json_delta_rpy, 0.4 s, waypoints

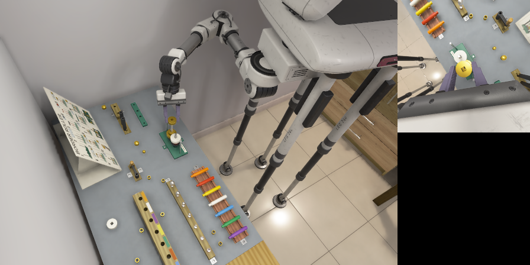R 575 -40 157, 5 42 -91, 99 -12 0, 36. Base. Camera 761 652 1056, -25 -54 -81, -95 29 10

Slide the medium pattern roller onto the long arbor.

{"arm": {"position": {"x": 0.8, "y": 1.2, "z": -11.7}, "rotation": {"roll": 0.0, "pitch": 0.0, "yaw": -0.5}, "grip": 0.00}}
